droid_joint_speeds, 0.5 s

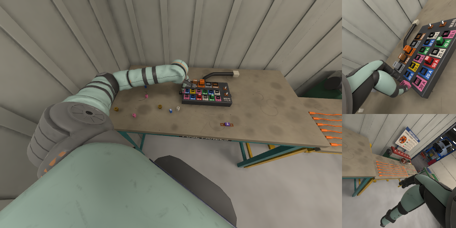R joints 110 122 -88 121 -122 93 -161, 357 -472 377, 0 0 -100, 91 -42 0, 81, tips 13 -10 103, 18 89 104, 3 90 105. L joints 41 58 -42 110 64 -97 96, 504 267 106, -1 0 -100, -97 -25 0, 3, tips 13 -26 104, 14 -45 106, 6 -37 54. Torso joints 337. Base. Camera 72 41 575, 44 33 -83, 57 -82 -3

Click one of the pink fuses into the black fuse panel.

[0.00, 0.00, 0.00, 0.00, 0.00, 0.00, 0.00, 0.00, 0.000, 0.000, 0.000, 0.000, 0.000, 0.000, 0.000, 0.000, 0.000, 0.12, -0.27, -0.08, -0.18, 0.04, -0.50, 0.65, 1.00, 0.000, 0.000, 0.000, 0.000, 0.000, 0.000, 0.000, 0.000, 0.000, 0.000, 0.000, 0.000, 0.000]
